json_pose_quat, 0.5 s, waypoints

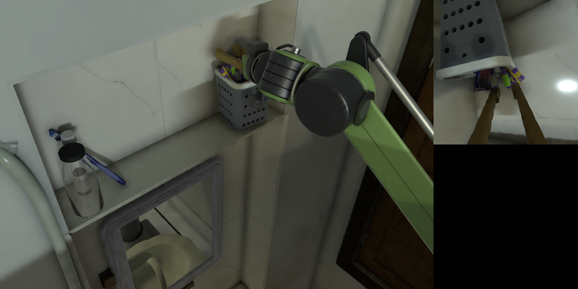R 781 -24 1916, 92 -31 -26, 31 95 -3, 27. Camera 159 537 2328, 59 -50 -63, -64 -77 0
{"arm": {"position": [0.781, -0.024, 1.916], "rotation": [0.600, 0.115, 0.785, -0.107], "gripper": 0.027}}

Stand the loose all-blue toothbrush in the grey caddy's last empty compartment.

{"arm": {"position": [0.758, 0.012, 1.952], "rotation": [0.617, 0.049, 0.773, -0.138], "gripper": 0.030}}
